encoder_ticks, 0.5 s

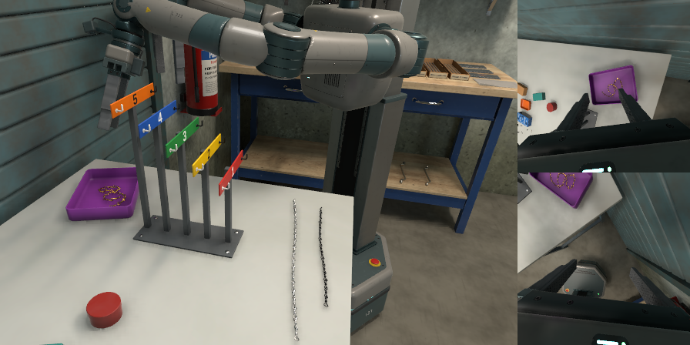R joints 108 35 -89 100 -73 99 -113, 586 -169 1033, 0 0 -100, 0 -100 0, 128. L joints 95 4 -80 59 65 -94 23, 819 16 987, 39 13 -91, -43 -85 -31, 70. Torso joints 601. Camera 1007 860 1303, -52 -71 -48, -82 58 3
3280,2448,1041,3188,1215,3174,757,128,3130,2092,1136,2720,2791,982,2310,70,601

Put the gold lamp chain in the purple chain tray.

done
